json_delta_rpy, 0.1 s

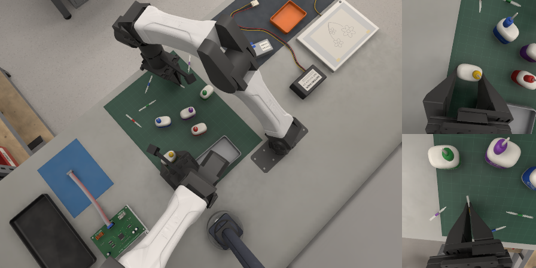R 417 -198 829, -19 -6 -98, -27 96 0, 4. L 254 -17 829, 50 3 -87, 1 -100 -3, 46. Camera 125 -22 1556, 16 -15 -97, -68 -73 0

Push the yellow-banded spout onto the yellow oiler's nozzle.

{"right": {"position": {"x": -1.7, "y": 6.6, "z": 14.9}, "rotation": {"roll": 1.8, "pitch": -0.7, "yaw": 2.0}, "grip": 0.00}, "left": {"position": {"x": 0.7, "y": -1.8, "z": 20.2}, "rotation": {"roll": -1.7, "pitch": -0.5, "yaw": 0.1}, "grip": 0.58}}
